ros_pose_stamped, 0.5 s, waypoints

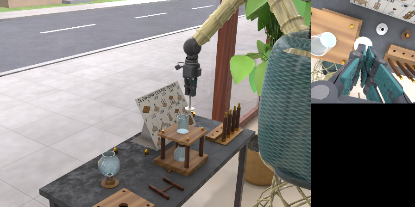R 609 -209 337, 0 -1 -100, -8 -100 1, 4. Base. Camera -118 1305 919, 49 -79 -36, -85 -53 1
pose: {position: {x: 0.6087, y: -0.2094, z: 0.3366}, orientation: {x: 0.999, y: -0.038, z: -0.001, w: 0.005}}
gripper: {position: 0.0036}
base: {forward: 0.0000, left: 0.0000, turn_left: 0.000}

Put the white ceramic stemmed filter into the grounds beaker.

pose: {position: {x: 0.5836, y: -0.0967, z: 0.3733}, orientation: {x: 0.999, y: -0.037, z: -0.002, w: 0.002}}
gripper: {position: 0.0000}
base: {forward: -0.0001, left: 0.0000, turn_left: 0.000}
